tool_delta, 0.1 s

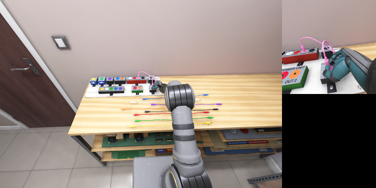R 87 602 642, -70 64 32, 41 0 91, 1, tips 15 31 90, 15 51 91, 6 37 56. Base. Camera 645, 0 73 68, 100 0 0

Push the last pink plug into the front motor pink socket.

R498500501500500500499t499502499i500498499m500500500 B500500500
